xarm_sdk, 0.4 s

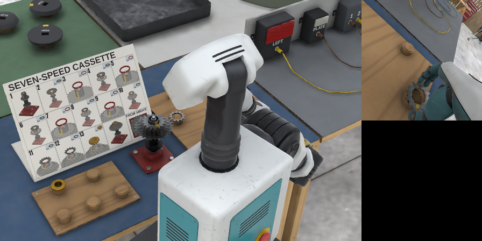R 351 -622 43, 0 -1 -100, -9 -100 1, 57, tips 15 10 125, 24 83 126, 6 82 125, -10 41 60, -22 40 55. Base. Camera -472 590 1296, 52 -56 -65, -71 -70 3
arm.set_servo_cartesian([351.2, -622.1, 43.2, 179.4, 0.0, -5.0])
arm.set_gripper_position(503)
arm.move_thumb(15.0, 10.5, 124.6)
arm.move_index(23.6, 82.6, 125.9)
arm.move_middle(6.1, 81.9, 125.3)
arm.move_ring(-10.3, 41.0, 60.3)
arm.move_little(-21.7, 40.3, 54.7)
base.move(0.0, 0.0, 0.0)

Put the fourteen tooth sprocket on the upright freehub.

arm.set_servo_cartesian([352.8, -620.1, 62.0, 179.3, 0.0, -5.0])
arm.set_gripper_position(370)
arm.move_thumb(15.0, 14.8, 124.5)
arm.move_index(23.5, 81.2, 125.9)
arm.move_middle(6.2, 79.0, 125.3)
arm.move_ring(-10.5, 41.2, 60.2)
arm.move_little(-21.3, 40.3, 54.5)
base.move(0.0, -0.2, 0.0)
